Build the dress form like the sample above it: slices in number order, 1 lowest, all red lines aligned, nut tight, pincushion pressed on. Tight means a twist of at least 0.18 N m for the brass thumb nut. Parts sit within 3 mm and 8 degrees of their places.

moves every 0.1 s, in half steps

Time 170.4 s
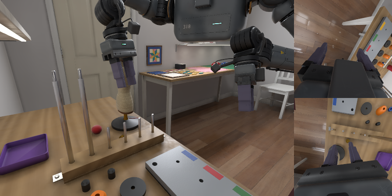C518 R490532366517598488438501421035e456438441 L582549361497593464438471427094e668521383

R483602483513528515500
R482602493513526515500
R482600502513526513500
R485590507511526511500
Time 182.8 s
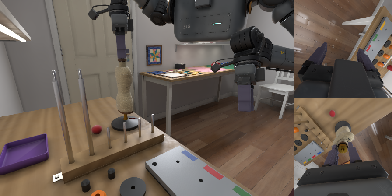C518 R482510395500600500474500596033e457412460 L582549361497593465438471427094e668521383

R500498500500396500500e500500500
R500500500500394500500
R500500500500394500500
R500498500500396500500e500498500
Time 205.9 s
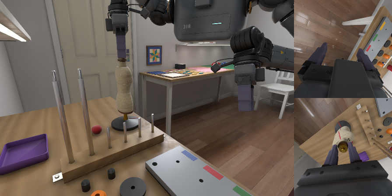C518 R482510395500600500523500403033e459410460 L581549361497593465438471427094e668521383

hold
R500500500500502500467
hold
hold
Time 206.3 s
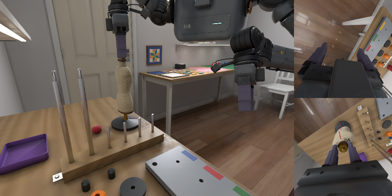C518 R482510395500600500525500403033e459410460 L581549361497593465438471427094e668521383

hold
hold
hold
R499500501500502500500
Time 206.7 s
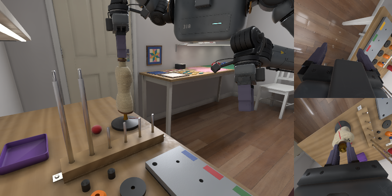C518 R482510395500600500525500403025e459410460 L582549361497593465438471427094e668521383

R499500501500536500500e501500499
R499500501500580500500
R499500501500602500500
R499500501500606500500
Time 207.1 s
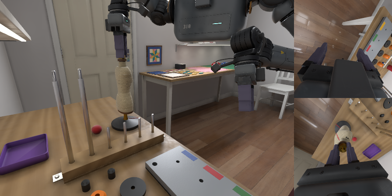C518 R482510395500600500475500403025e457412460 L582549361497593465438471427094e668521383

R499500501500606500500e493514499
R499502501500606500500
R499502501500606500500
R499502501500608500500
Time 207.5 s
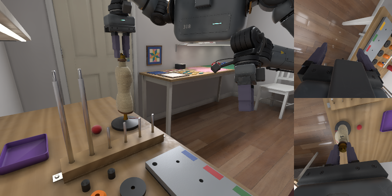C518 R482510395500600500413500451025e455416460 L582549361497593464438471427094e668521383

R499502501500608500500e493512499
R499502501500606500500
R499502501500606500500
R500502503500606500500e493512501
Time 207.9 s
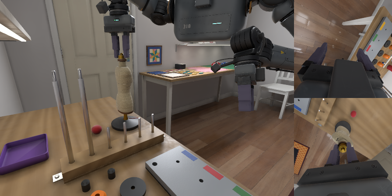C518 R482510395499600500402499521025e453419459 L582549361497593464438471427094e668521383

R500502503500606500500e504492501
R499502501500608500500
R500502503500608500500e496506501
R500502503499606499500
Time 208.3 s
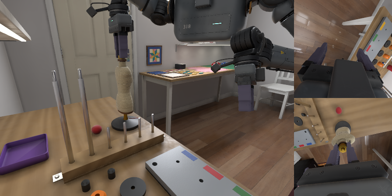C518 R482510395499600500457500590025e454419459 L582549361497593465438471427094e668521383

R500502500499606499500e501496501
R500502500500608500500e506490500
R500502500500606500500
R500502500500604500500e497504500
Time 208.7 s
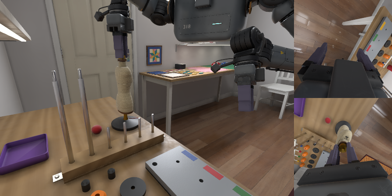C518 R482510395500600500536500593025e453419460 L582549361497593465438471427094e668521383

R500502500500584500500e506488500
R500502500500558500500
R500504500500544500500
R500504500500542500500e497504500
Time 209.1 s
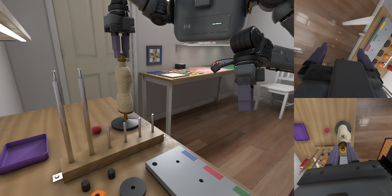C518 R482510395500600500577500564025e454419459 L581549361497593465438471427094e668521383

R500504500500540500500
R500504500500540500500
R500504500500542500500
R500504500500542500500
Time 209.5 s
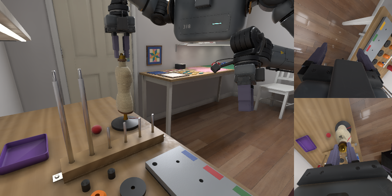C518 R482510395500600500593500537025e453420459 L581549361497593465438471427094e668521383

R500504500500528500500
hold
hold
R500502500500518500500e500498500
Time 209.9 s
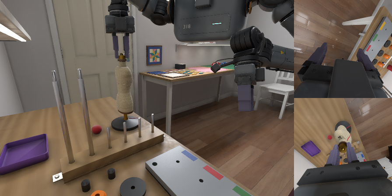C518 R482510395500600500597500526025e453420459 L581549361497593465438471427094e668521383

R500502500500534500500e504488501
R500502500500540500500e507482501
R500502500500542500500
R500502500500542500500
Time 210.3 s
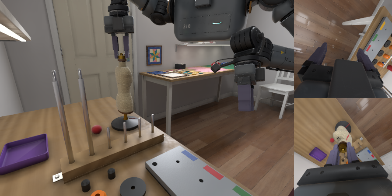C518 R482510395500600500600500502025e454418459 L581549361497593465438471427094e668521384

R500502500500538500500
R500502500500524500500
hold
hold
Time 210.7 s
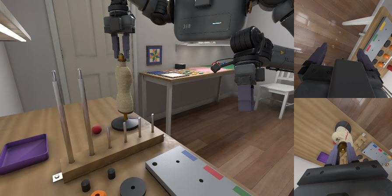C518 R482510395500600500598500480025e453419459 L581549361497593465438471427094e668521384

R500502500500500500511
hold
hold
hold
hold
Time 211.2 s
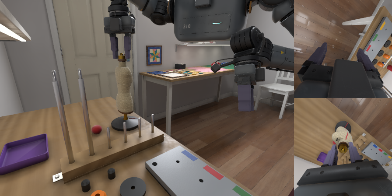C518 R482511395500600500598500480036e453419459 L581549361497593465438471427094e668521384

hold
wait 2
R496470484497494500517e510482501
R490450468497486500500e518470496
R474484446499476499500e518490473
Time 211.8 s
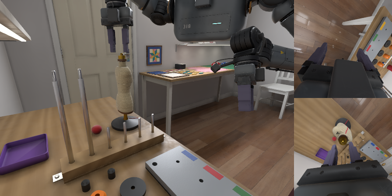C518 R481504390500600499599500487036e455416459 L581549361497593465438471427094e668521383

R460536432500466497500e514516452
R450572445501464499500
R445586465500464500500
R445596482500466503500
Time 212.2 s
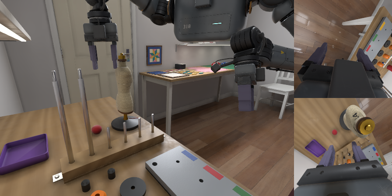C518 R469520380501600500599499514053e457422449 L581549361497593464438471427094e668521383

R450602491500468503500e487562476
R459606496500468503500e484570482
R463608500499468501500e484576487
R469610503499468501500e489574489
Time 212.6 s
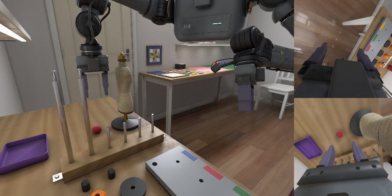C518 R460544379500600500592500538053e454437444 L582549361497593465438471427094e668521383

R477608503499470501500e493582487
R486596500499472501500
R490580502500478500500
R494546500499486499500
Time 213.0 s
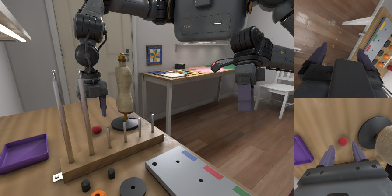C518 R457563379500600501584499555053e454452441 L582549361497593465438471427094e668521383

hold
R500500500499500501500
hold
hold
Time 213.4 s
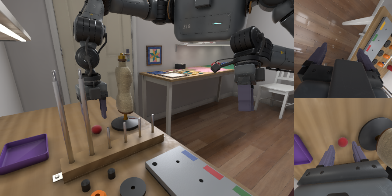C518 R457563379500600500583500556053e454453441 L582549361497593465438471427094e668521383

hold
hold
R500530500
R500558497
R503560497
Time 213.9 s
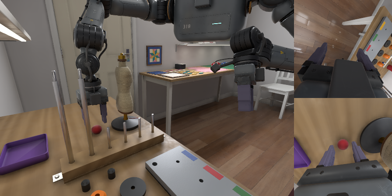C518 R457568379500600500583500556053e455457440 L581549361497593465438471427094e668521383

R501544496
R499524499
hold
hold
